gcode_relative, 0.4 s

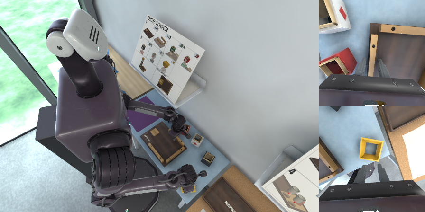R 327 -246 113, 0 0 -100, 0 -100 0, 32. L 410 59 36, 0 1 -100, -94 -34 -1, 32. Base. Camera 153 -397 1089, 17 57 -80, 95 -30 -1

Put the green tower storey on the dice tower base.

T2 G91 G1 X-23.5 Y4.8 Z59.6 A0.1 B0.5 C-3.0 S71.8
